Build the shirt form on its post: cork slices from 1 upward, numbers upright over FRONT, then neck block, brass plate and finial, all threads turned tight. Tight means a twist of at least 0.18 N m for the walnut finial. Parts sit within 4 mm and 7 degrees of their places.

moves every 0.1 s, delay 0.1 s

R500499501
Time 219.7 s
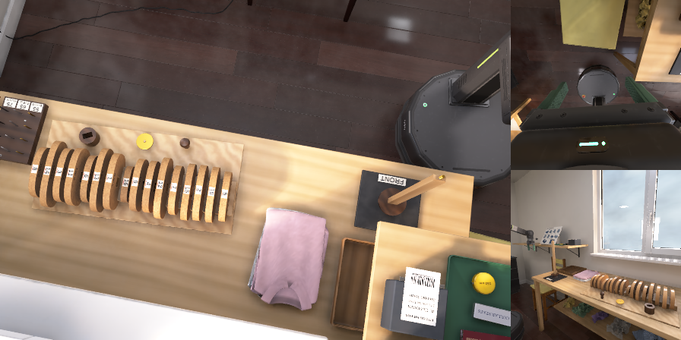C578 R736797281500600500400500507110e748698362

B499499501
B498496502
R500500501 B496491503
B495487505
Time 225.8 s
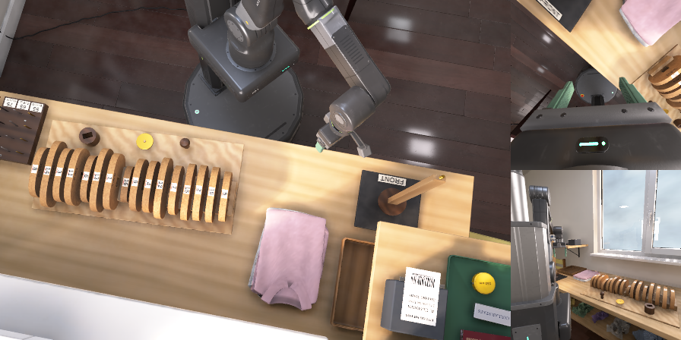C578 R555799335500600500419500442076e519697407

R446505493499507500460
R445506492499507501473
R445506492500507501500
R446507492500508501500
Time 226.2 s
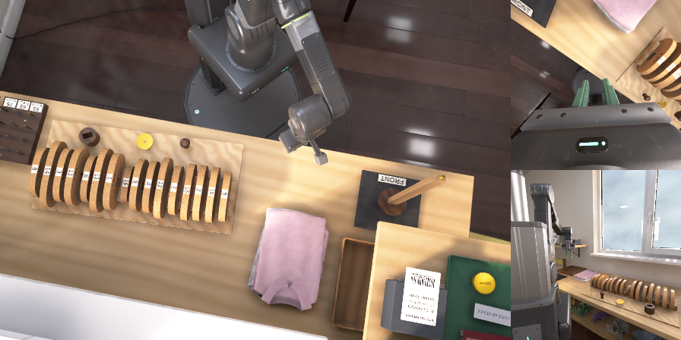C578 R532802331500600500413500451026e512696408

R446507493500508501500
R446507492500507501500
R446508492500507501500
R446508492500508501500
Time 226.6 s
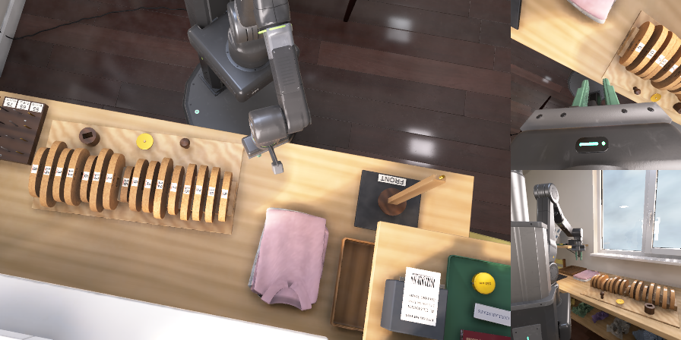C578 R509805328501600500408501461026e508696406

R446508493500508501500
R446508493499507501500
R446508493499507501500
R446508493500507501500
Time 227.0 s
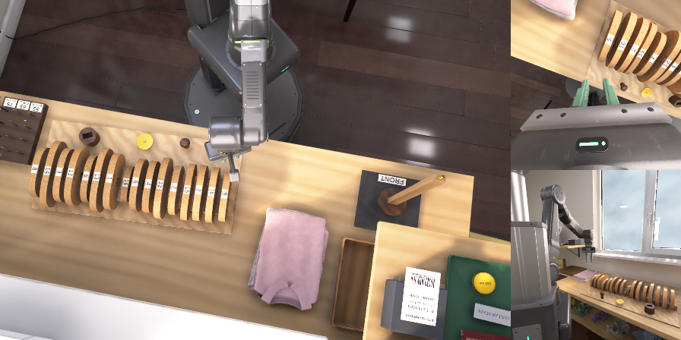C578 R485809325501600500404501471026e503697400

R446508494500507501500
R446508494500507501500
R446508494500507500500
R446508495500508500500
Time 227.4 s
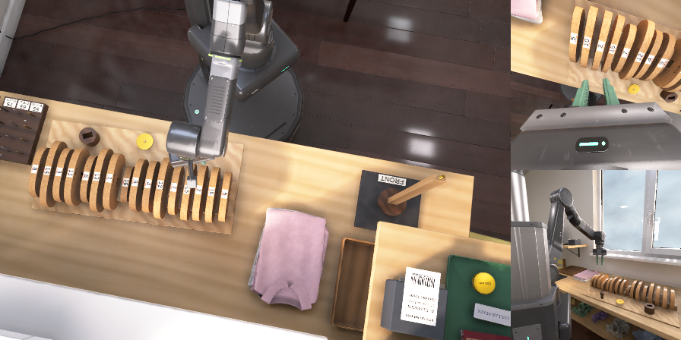C578 R462812322501600500402501482026e495700391

R446508496500508501500
R446507496500507501500
R446507496500507501500
R446507496500507501500
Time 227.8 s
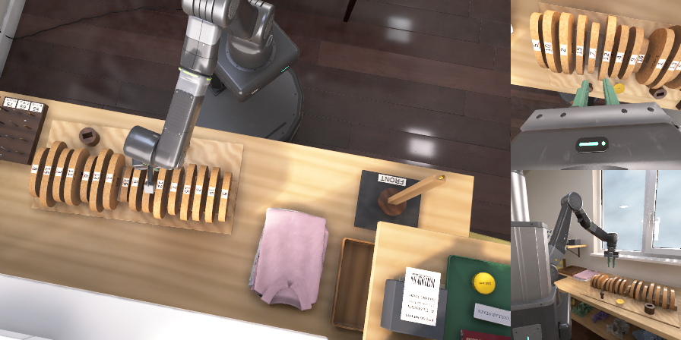C578 R438816320501600500400501493026e484705383

R446508497500507501500
R447508498500507501500
R447508499499507501500
R448508499499508501500
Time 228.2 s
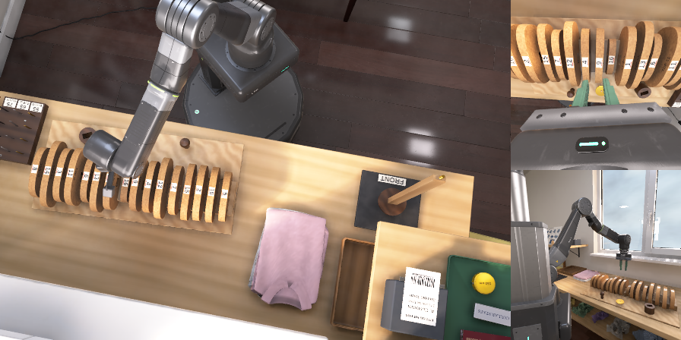C578 R414819318501600501400501504026e471712375

R454510500500507501500
R463512500500506500500
R479513501
R493512501500501501500
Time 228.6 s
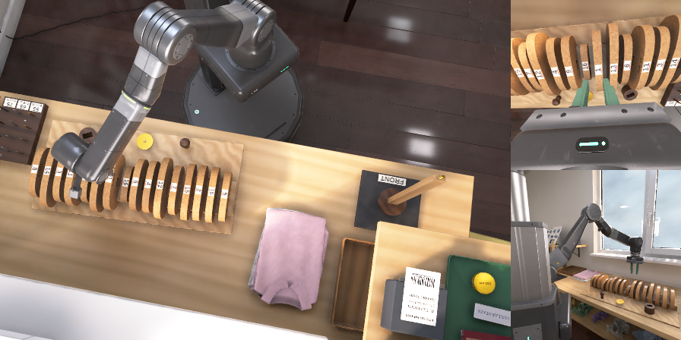C578 R396824318501600500401501513026e459720371

R500507500
hold
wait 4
R502499501
hold
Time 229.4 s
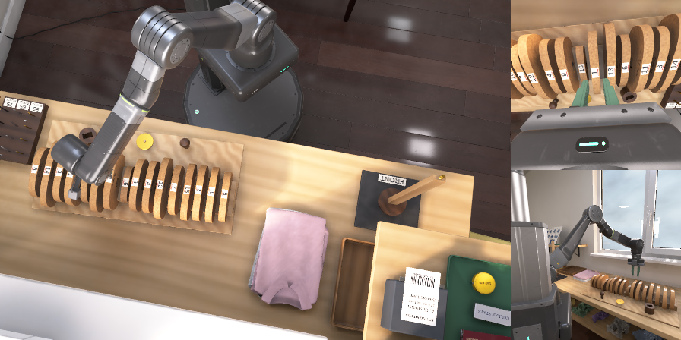C578 R395827318500600500401500513026e457722369

hold
hold
R501505499
R501512498
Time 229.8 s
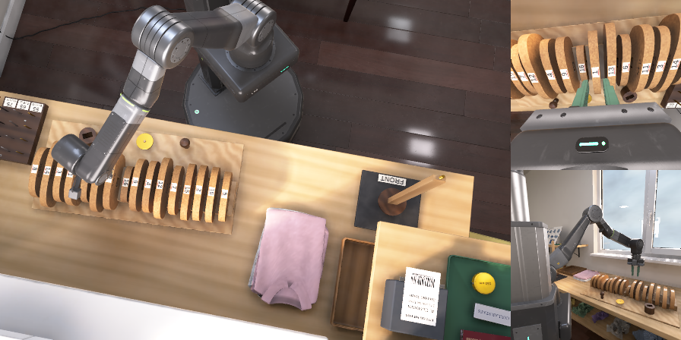C578 R395827318500600500401500513026e457722369

R501522499
R501528500
R501528500
R501525500
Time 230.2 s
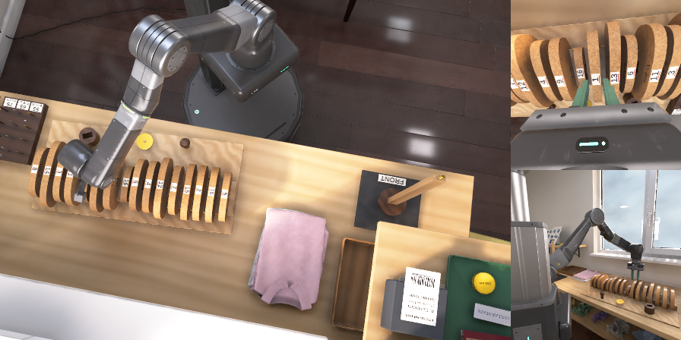C578 R395839317500600501401500513026e454727365

R501519501
R501514501
R501507500
hold
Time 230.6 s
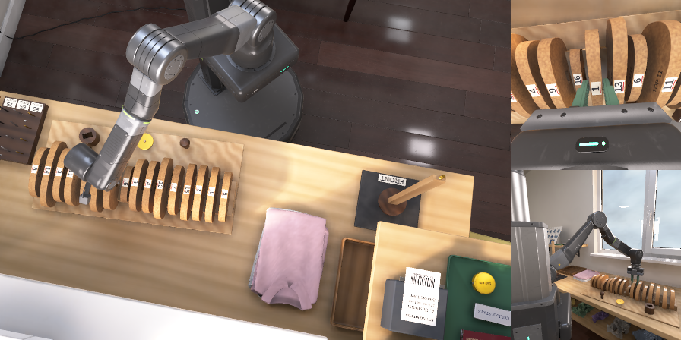C578 R396845317500600500401500513026e453730363

hold
R500499501500500500474
hold
hold
hold
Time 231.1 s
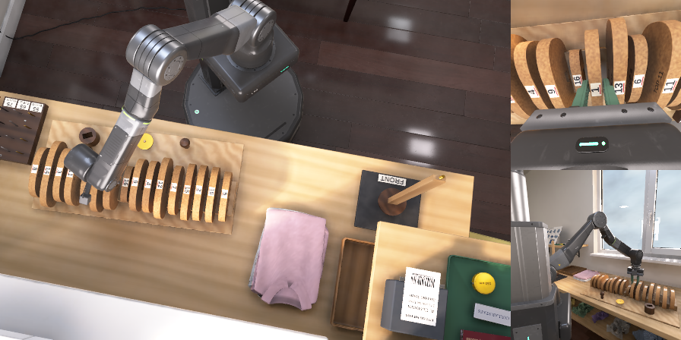C578 R395846317500600500401500513026e452730363

hold
hold
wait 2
R501498500
R501492500e499493500
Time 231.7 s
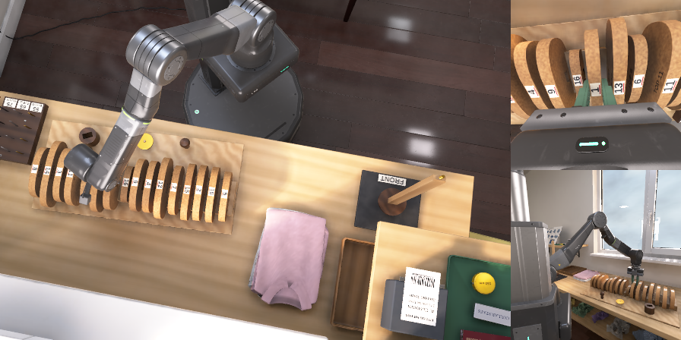C578 R395846317500600500401500513020e452730363

R501484501e499484500
R501477501e500478500
R501472501e501477501
R501473500e501478501
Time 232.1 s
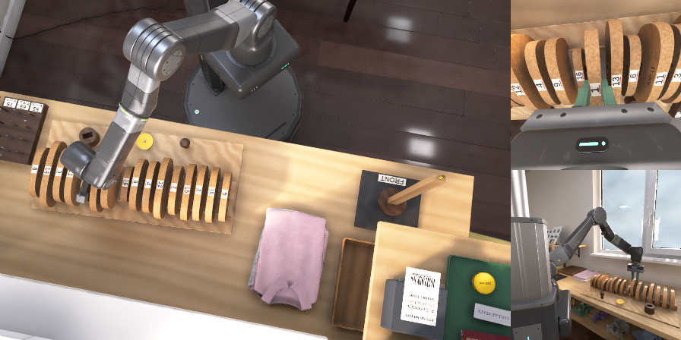C578 R396838317500600500401500513020e453724363

R500477500e499480500
R500478500e499480500
R501478501e499480500
R501479501e499480500
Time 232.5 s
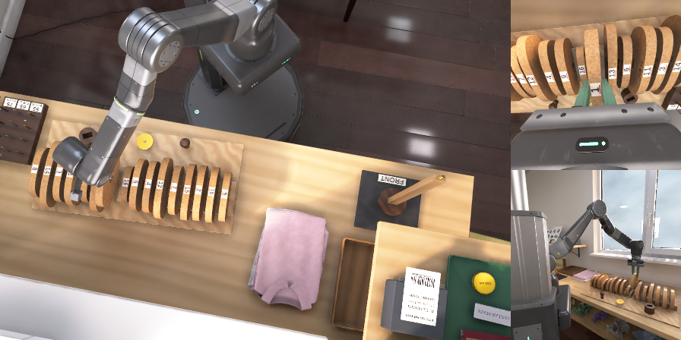C578 R395828317500600500401500513020e453714364

R501481500e499481499
R501485500e498483497
R501492501e498490498
hold
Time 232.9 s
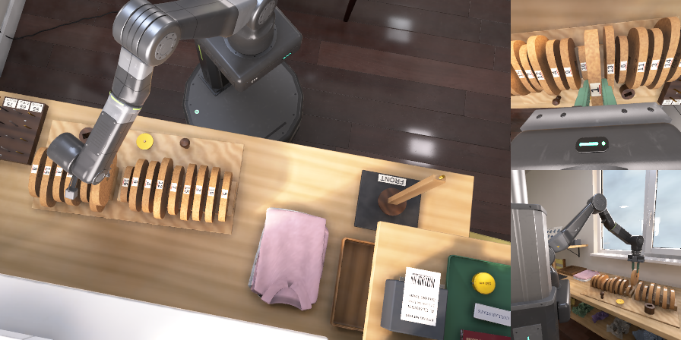C578 R396821317500600500401500513020e452705363

hold
hold
hold
R502494499499500500500
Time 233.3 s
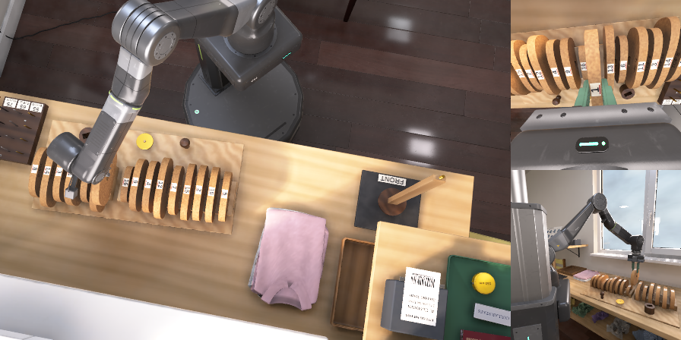C578 R396821317500600500401500513020e452705363

R506489498497501501500
R514485496493504501500
R522481492489506501500
R533477488486507501500
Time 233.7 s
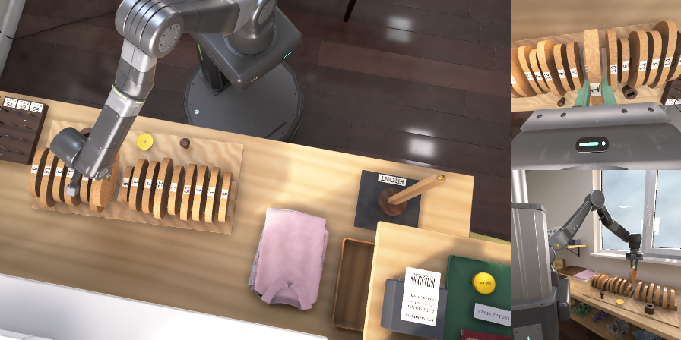C578 R399816316499600493402500517020e455701365

R543475486484507501500
R548474486484507500500
R549474486485506499500
R549475486486505499500
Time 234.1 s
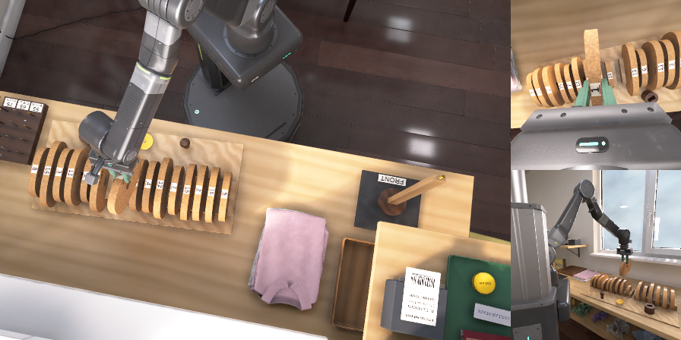C578 R418806309496596471404504527020e468689374

R549475487486504499500
R549476488486504499500
R550476488486504498500
R551476489486503497500
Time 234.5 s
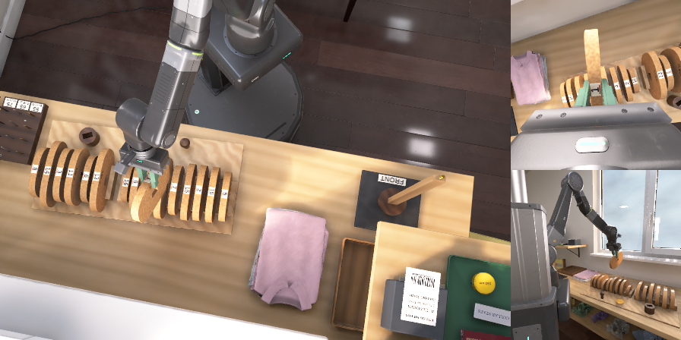C578 R439796304494587452406512532020e482680383

R550476490486503497500
R551476490486503497500
R552477490486502496500
R552477492486502495500
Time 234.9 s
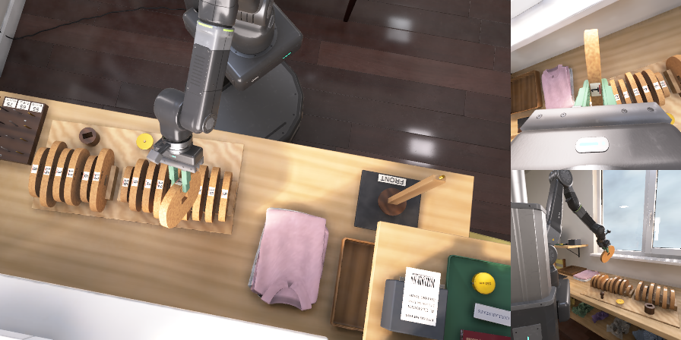C578 R461786299495576435408523533020e493674393

R551477493486502495500
R552477493487502494500
R553477493487501493500
R554477494487501493500
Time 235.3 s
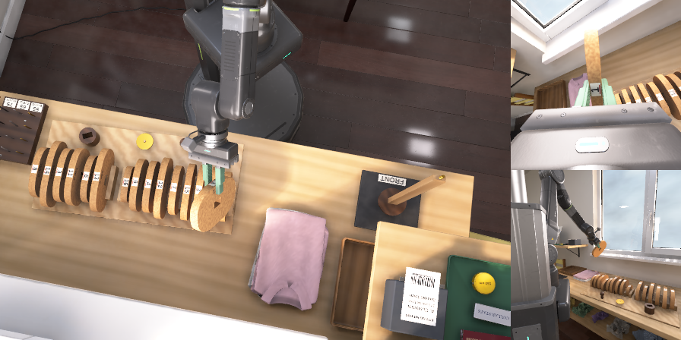C578 R483777295498561421412537530020e500671402

R555477496487501492500
R555477497488501491500
R555477497489501491500
R555478498489500490500
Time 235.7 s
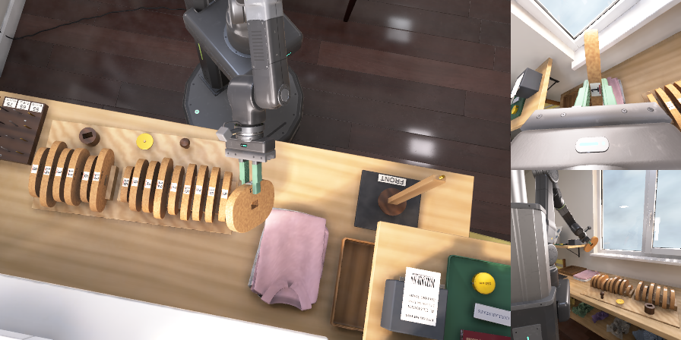C578 R508767293503544410419554524020e506670408

R555479499489500490500
R555480500490501489500
R554481501490502488500
R554482502490502488500
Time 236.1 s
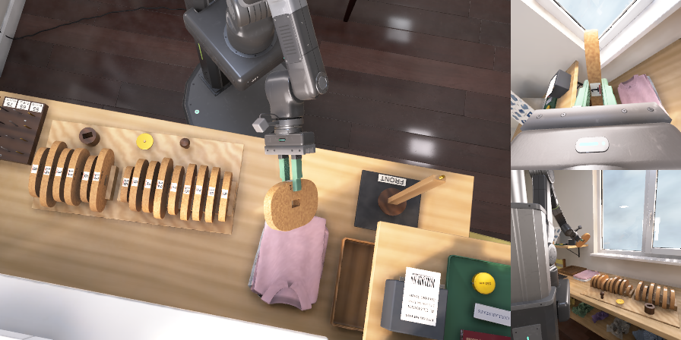C578 R529759293507531405428567517020e509670409

R554484503491502488500
R553484504492502488500
R553485505493503487500
R553487506493504486500
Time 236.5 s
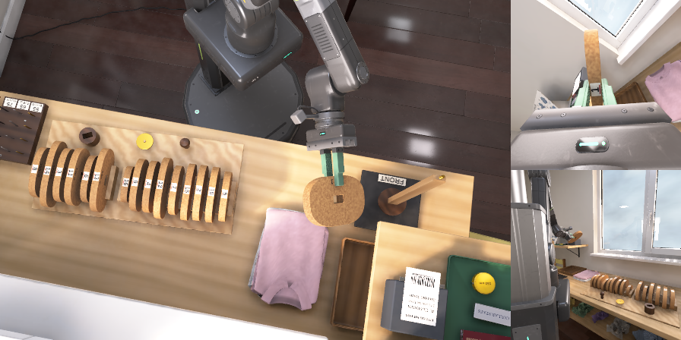C578 R552752295507518402442581510020e516671407

R553488507493504486500
R552489508493505486500
R551491510493506486500
R551493511494507485500
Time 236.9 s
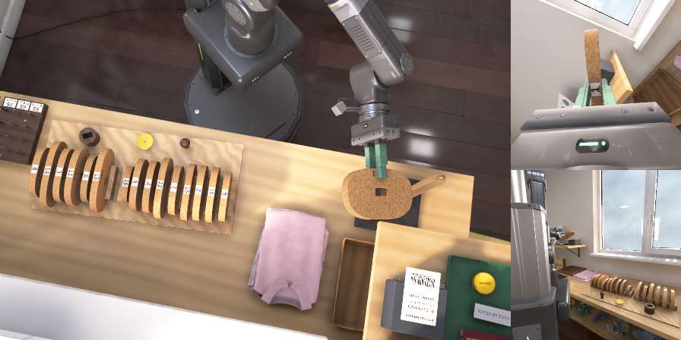C578 R575748298501507400462592506020e528674403

R551495511495507484500
R549497512495508485500
R546500512495509485500
R542503512496510485500
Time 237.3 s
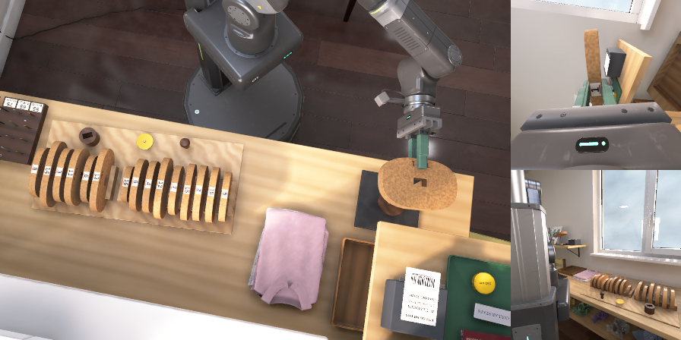C578 R600747303488500401487599501020e548682400

R538506512497510486500
R532511510498506491500
R525515508499501497500
R513514504500499500500
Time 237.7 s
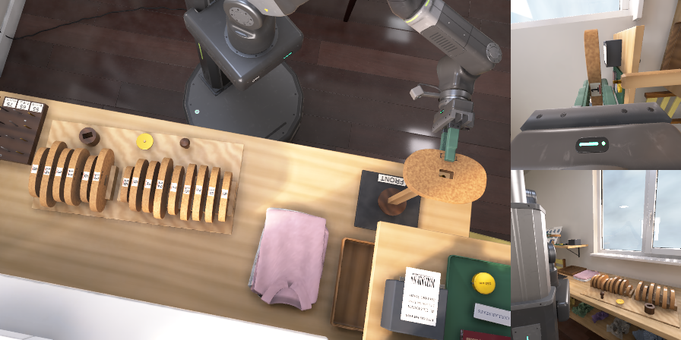C578 R613751307478500402501600499020e560689398

R503511502
R499506500
hold
hold
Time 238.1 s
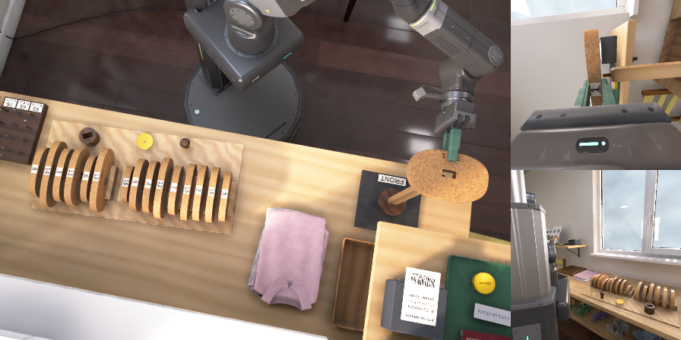C578 R616755308479500402500600500020e564693398

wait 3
R497498500
R496498500
hold
hold
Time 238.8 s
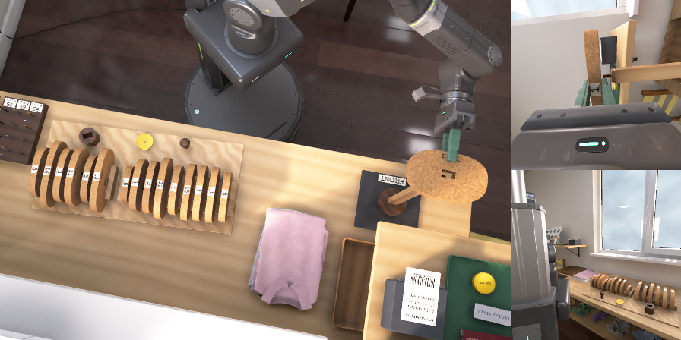C578 R615755308479500402500600500020e564692397

R499505501
R498511501
R499513501
R499513500
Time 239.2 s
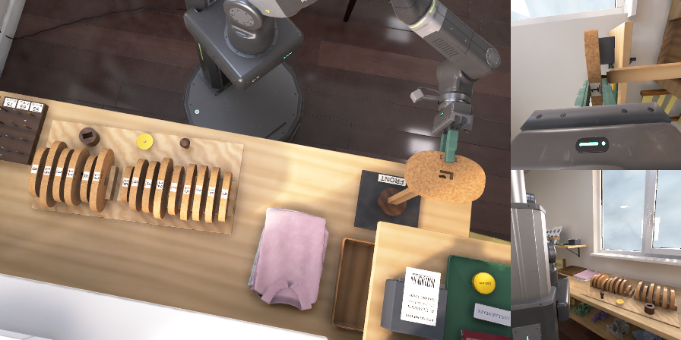C578 R615758308479500402500600500020e565693397

R498511500
R498511500
R498516501
R499523501
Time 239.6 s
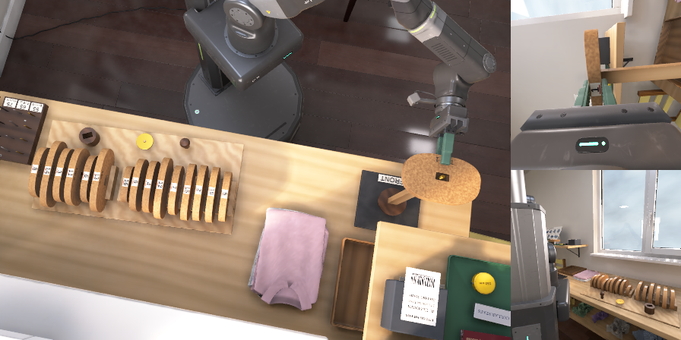C578 R615764308479500402500600500020e567696396

R499535500500500501500
R499546500
R498552501
R498554501
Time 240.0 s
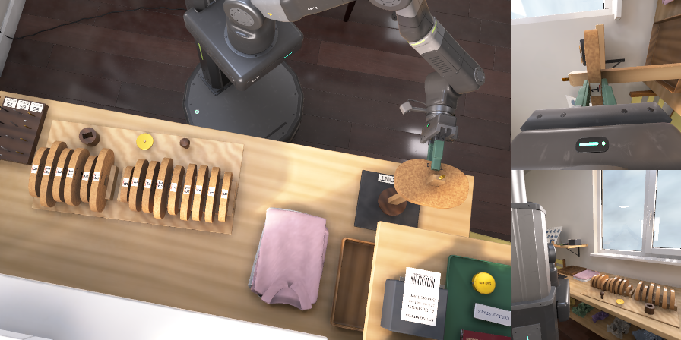C578 R615781308479500402499600500020e575704393

R499554500
R499555500
R498555501
R498555501
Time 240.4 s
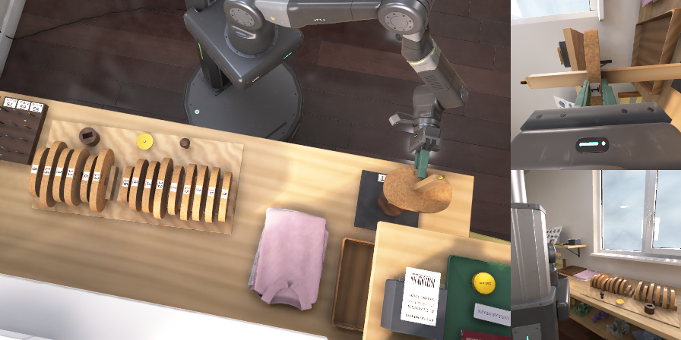C578 R615805308479500402499600500020e586720388

R499555501
R499555500
R498554500
R498552501
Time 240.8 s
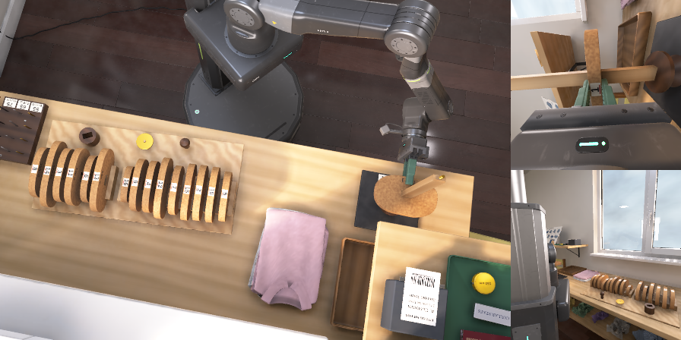C578 R615829308479500402499600500020e595740384

R498544501
R498535500
R498523500
R498514500501500499510
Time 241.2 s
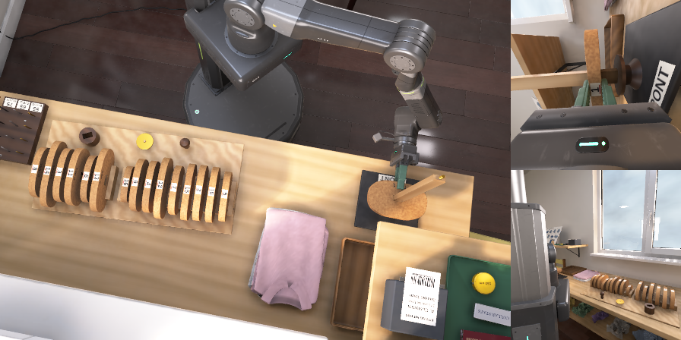C578 R615848308480500402499600500020e599757382

R498506501501500499506
R499501501500500500500
hold
R499498500
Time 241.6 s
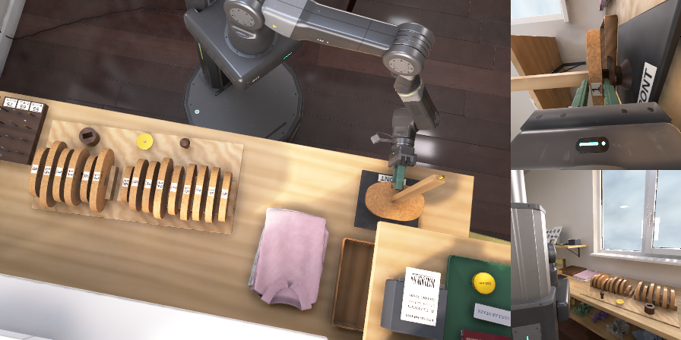C578 R615851308480500402500600500026e600761382

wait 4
R499499502
R500500504
R501500508
R502500513
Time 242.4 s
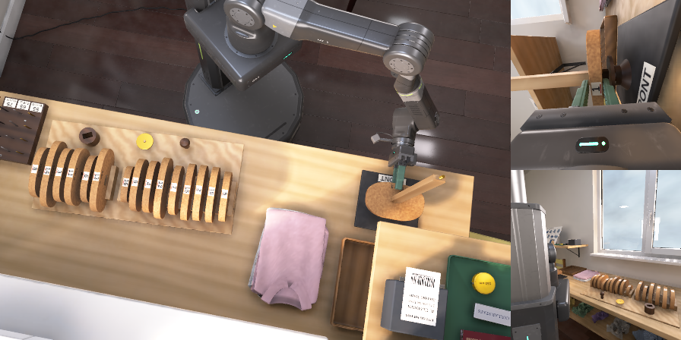C578 R615851309480500402500600500026e600761382

R502500517
R502499520500499501500
R497497520502497504500
R490495517505495508500
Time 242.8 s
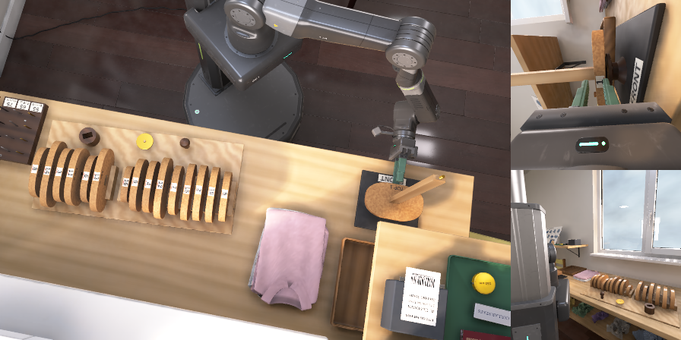C578 R617851316481500402499600500026e602761387

R486493512507492511500
R483493506509490512500
R480493502510490513500
R477493500511491513500
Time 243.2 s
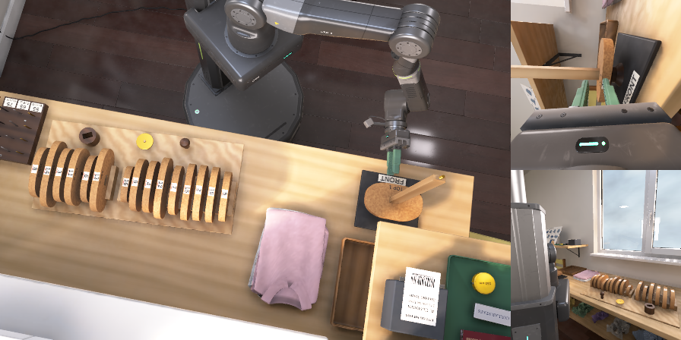C578 R612849321491508401484598509026e601751389

R474492499511491513500
R471492498511492512500
R469492497512492512500
R467492496513492512500
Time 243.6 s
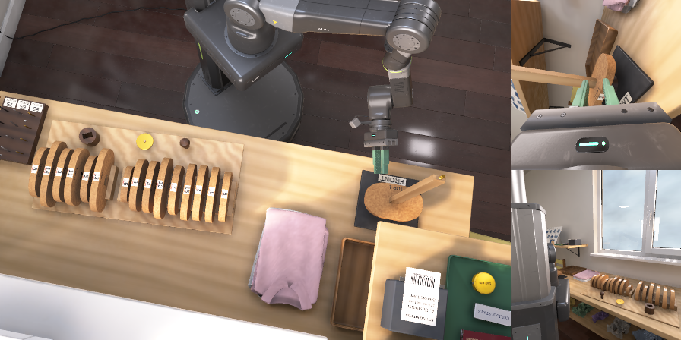C578 R601846321502523403463591521026e595738386

R463491494513492511500
R460491494514492510500
R457491493515493510500
R454491493515493510500
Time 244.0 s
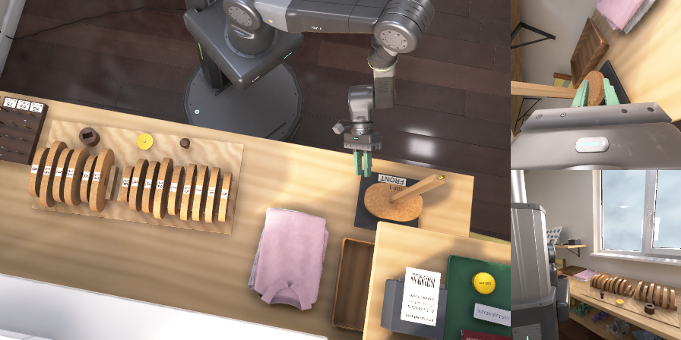C578 R586842318508543410445577532026e583723378

R450491492515493509500
R448491492515493508500
R446492492514493507500
R446492492514493506500
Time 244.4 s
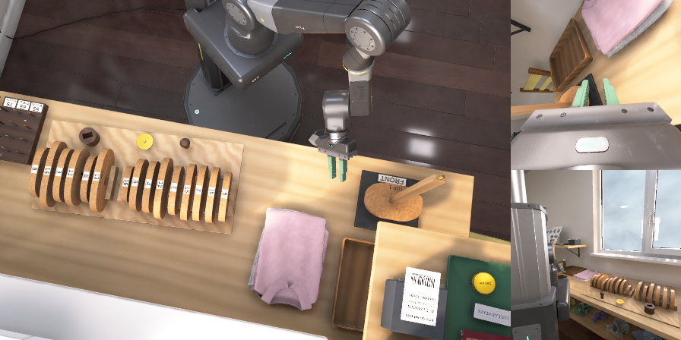C578 R565839315510563423432561541026e563708369

R446492492514494506500
R446492492513494505500
R445493493512494505500
R445493494511493505500
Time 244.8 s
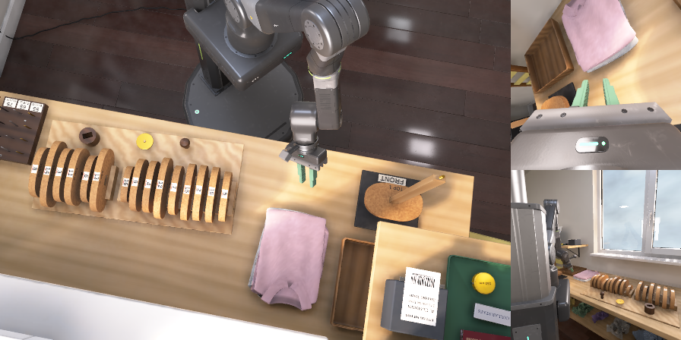C578 R542835311511578439423546544026e540697363

R446493494510493505500
R445494495510493505500
R444496497511492505500
R443496498511492506500
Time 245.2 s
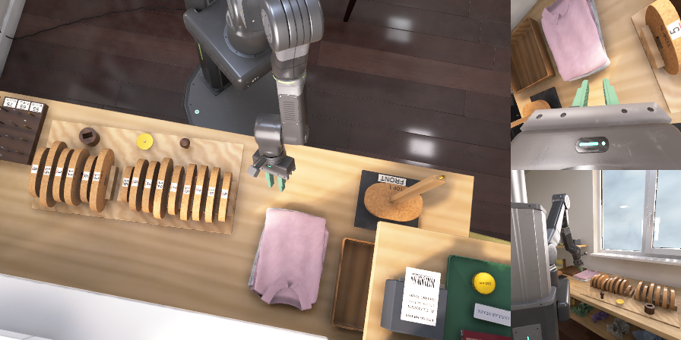C578 R518832308511588454415533541026e519692362

R443496499511491506500
R444496499511491506500
R444497500512490507500
R445498501512489507500
